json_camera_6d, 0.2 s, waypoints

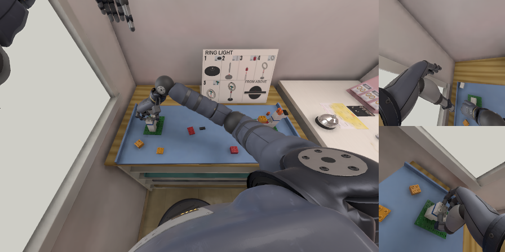R -198 -28 628, 0 60 80, -100 -3 2, 16, tips 17 25 107, 18 67 108, 6 45 63, -10 42 56, -22 42 51. L -198 -324 390, 0 60 80, 56 67 -50, 96, tips 15 12 123, 21 -106 124, 4 -106 125, -13 -107 122, -28 -104 102. Head -24 53. Camera 1429, 0 -60 -80
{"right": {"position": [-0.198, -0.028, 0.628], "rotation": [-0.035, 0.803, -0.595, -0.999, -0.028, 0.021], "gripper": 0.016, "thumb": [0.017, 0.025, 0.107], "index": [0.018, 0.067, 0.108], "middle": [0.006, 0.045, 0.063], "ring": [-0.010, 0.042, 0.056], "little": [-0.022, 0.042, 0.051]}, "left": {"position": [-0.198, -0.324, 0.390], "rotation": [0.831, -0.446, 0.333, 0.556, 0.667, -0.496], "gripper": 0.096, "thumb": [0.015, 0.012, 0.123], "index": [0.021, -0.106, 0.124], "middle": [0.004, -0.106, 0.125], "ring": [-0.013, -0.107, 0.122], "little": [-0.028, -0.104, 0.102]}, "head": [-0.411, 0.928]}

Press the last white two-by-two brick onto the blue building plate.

{"right": {"position": [-0.196, -0.020, 0.637], "rotation": [-0.036, 0.802, -0.596, -0.999, -0.028, 0.023], "gripper": 0.002, "thumb": [0.018, 0.045, 0.098], "index": [0.022, 0.046, 0.096], "middle": [0.006, 0.045, 0.063], "ring": [-0.010, 0.043, 0.056], "little": [-0.021, 0.041, 0.051]}, "left": {"position": [-0.199, -0.324, 0.391], "rotation": [0.832, -0.444, 0.332, 0.554, 0.668, -0.497], "gripper": 0.096, "thumb": [0.015, 0.012, 0.123], "index": [0.021, -0.106, 0.124], "middle": [0.004, -0.106, 0.125], "ring": [-0.013, -0.107, 0.122], "little": [-0.028, -0.104, 0.102]}, "head": [-0.411, 0.928]}
